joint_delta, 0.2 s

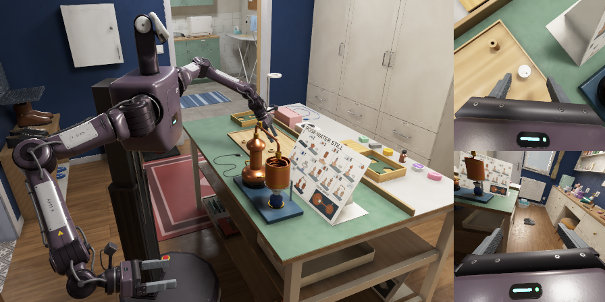R joints 97 140 -136 92 -3 66 -153, 226 -540 964, 90 40 -18, 44 -84 32, 110. L joints 102 82 -126 92 -36 2 -94, 523 467 917, 47 -11 -87, -24 -97 -1, 69. Torso joints 783. Base. Camera 476 -1133 1634, -12 89 -45, 99 12 -3

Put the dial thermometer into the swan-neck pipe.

R501501501500496500498500 L397472539448572514509500 B500500500
